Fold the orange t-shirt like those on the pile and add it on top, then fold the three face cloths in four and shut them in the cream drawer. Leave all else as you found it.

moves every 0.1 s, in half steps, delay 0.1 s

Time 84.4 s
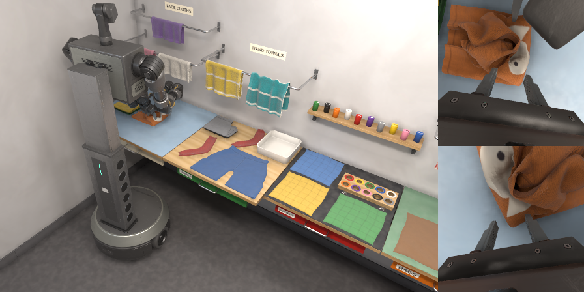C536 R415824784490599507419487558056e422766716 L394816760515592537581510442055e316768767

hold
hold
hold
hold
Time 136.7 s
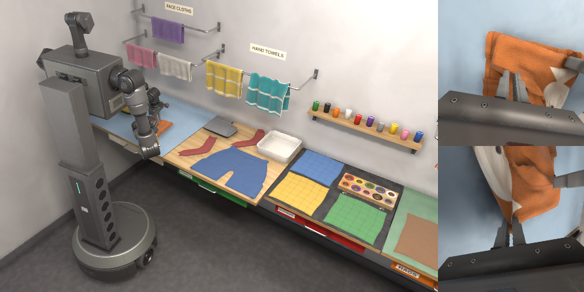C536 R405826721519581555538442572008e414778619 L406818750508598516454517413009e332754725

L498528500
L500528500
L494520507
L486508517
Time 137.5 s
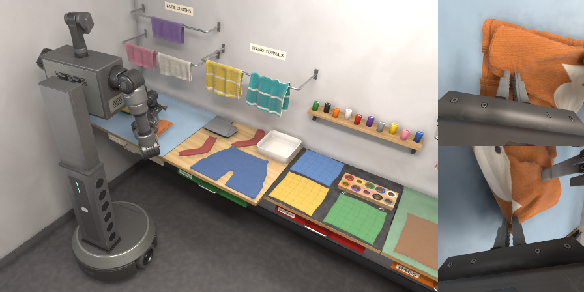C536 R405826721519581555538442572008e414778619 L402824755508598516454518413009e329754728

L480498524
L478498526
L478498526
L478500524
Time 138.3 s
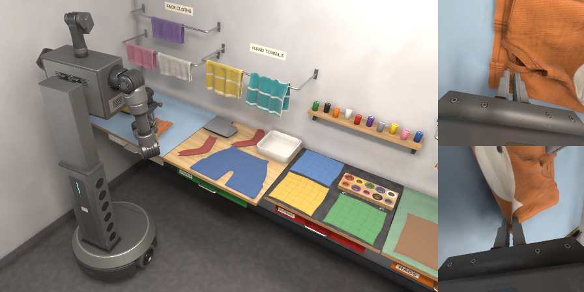C536 R405826721519581555538442572008e414778619 L394824764508598515454518413009e323755732

L480500524
L480500524
L482500525
L482500525
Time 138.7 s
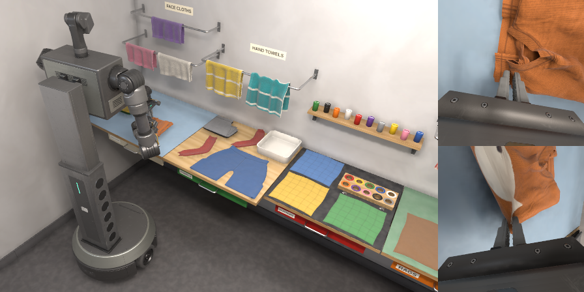C536 R405826721519581555538442572008e414778619 L390824769508598516454518413009e320755735

L481492520e487504501
L481482512
L482474506
L482470506500500500540
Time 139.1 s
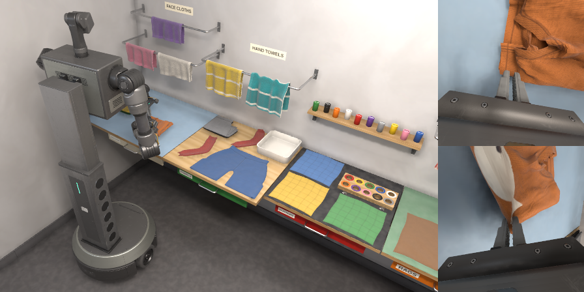C536 R405826721519581555538442572008e414778619 L386822773508598515454517413009e318755736

L492464498502500498540
L508458483505500497540
L519452471507500497540
L523450470509500496540
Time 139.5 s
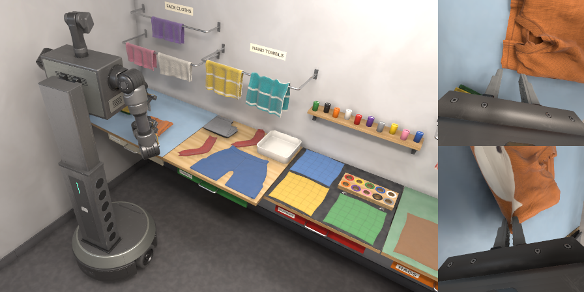C536 R405826721519582555538443573008e414778619 L386814772510598518455520413041e317758733

L517462477507500497540
L508482492504498499540
L502496498500498500526
hold
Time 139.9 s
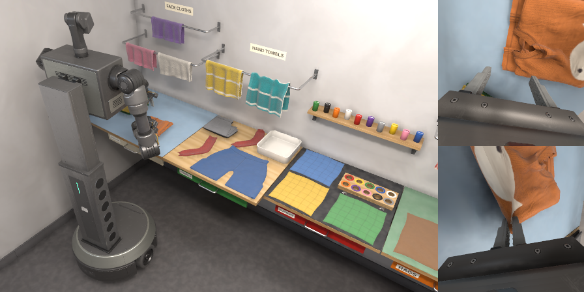C536 R405826721519581555538442572008e414778619 L389808768511597522455525414086e321759728

hold
hold
hold
hold
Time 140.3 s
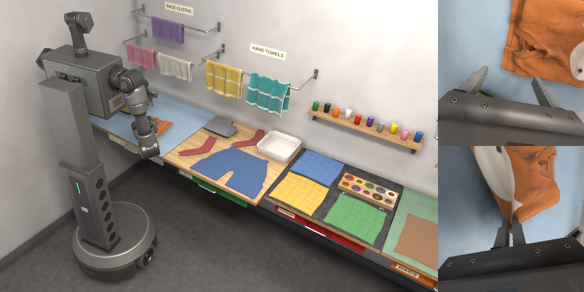C536 R405826721519581555538442572008e414778619 L388808768511597521456524414090e321759728

Le497510487
Le493518476
Le490520473
Le487518477
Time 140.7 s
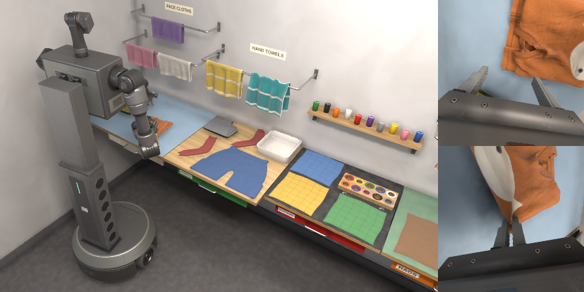C536 R405826721519582555538442573008e414778619 L388808768511597521456524414090e320761725

Le488516479
Le488514481
L500500500e489512485
Le489510487
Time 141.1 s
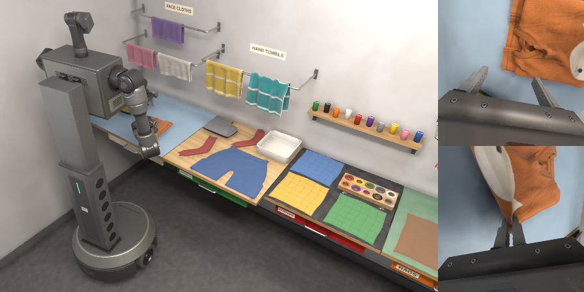C536 R405826721519581555538442573008e414778619 L388808768511597521456524414090e318764721

L496502491500500500480
L486502462498502502500
L476506435495500503500
L471506422495500503500e470532444
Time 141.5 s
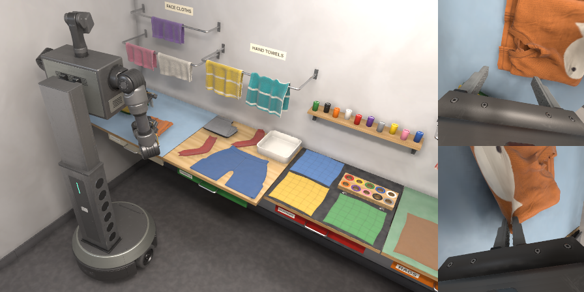C536 R405826721519582555538443573008e414778619 L387808763511597520455522414080e316767717

L469508419495500503482e463530446
L468518417495500503500e460528450
L468526417495500503500e459524454
L468530417495500503500e457522455
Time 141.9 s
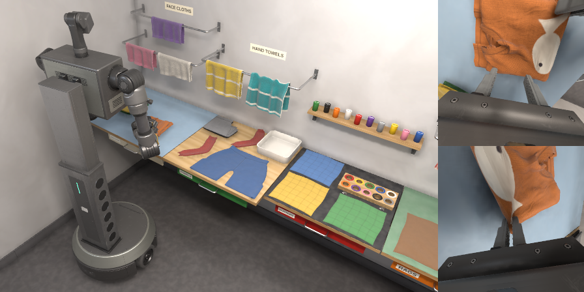C536 R405826721519581555538442572008e414778619 L381811746509598517455519413055e310773705

L472526426495500503500e463516463
L482516455
hold
hold
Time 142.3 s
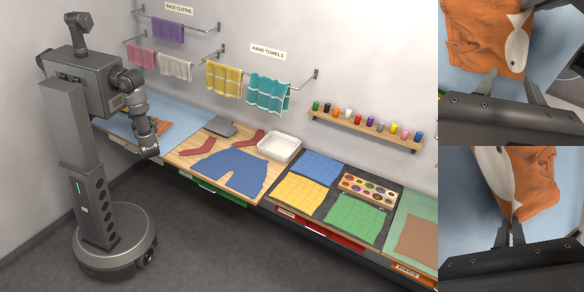C536 R405826721519581555538442572008e414778619 L376815734508599514455516412055e302776698

hold
L500500500
hold
L497510495498498500500
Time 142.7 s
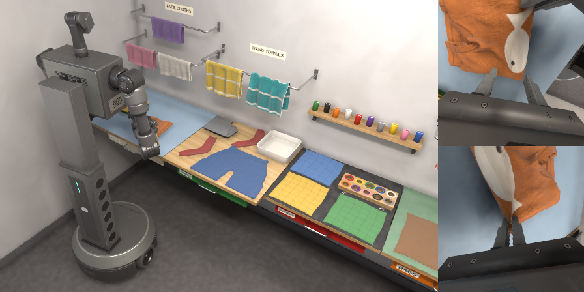C536 R405826721519581555538442573008e414778619 L376815734507599514455516412055e302776698

L492538490498494502500
L487560485497490503500
L490552490498492502500
L497532495
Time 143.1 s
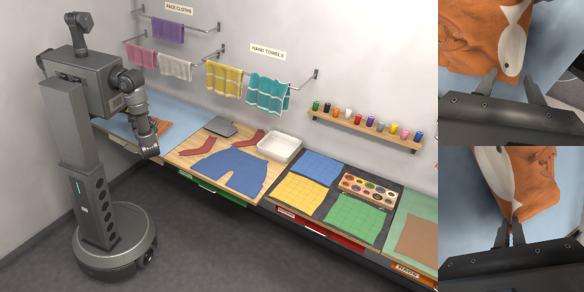C536 R405826721519581555538442573008e414778619 L375823732505599513458514410055e300777698

L500522498
L500520500
L500520500
L500516502
